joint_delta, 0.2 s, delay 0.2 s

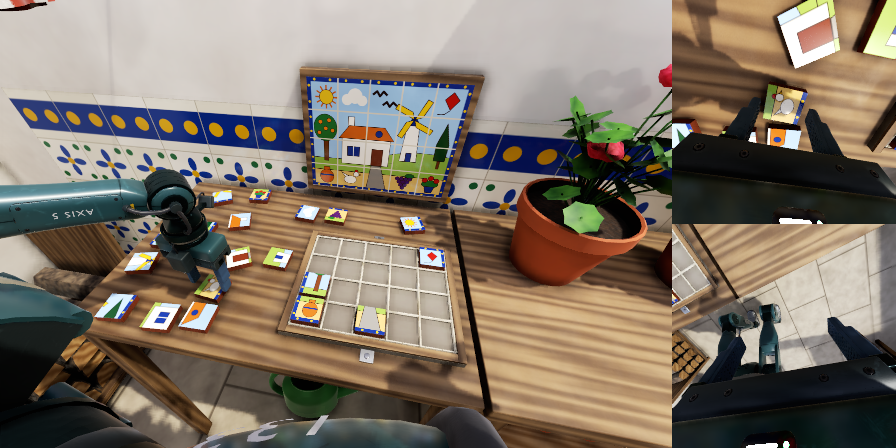R joints -9 117 32 129 -56 89 -132, 303 -286 1081, 0 0 -100, 0 -100 0, 110. L joints 74 86 -92 118 -100 75 38, 344 397 835, 0 0 -100, 9 -100 0, 61. Torso joints 362. Base. Head 22 41. Camera 107 31 1297, 70 28 -66, 37 -93 0

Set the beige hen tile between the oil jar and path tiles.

L482491490490485476504500 B500500500
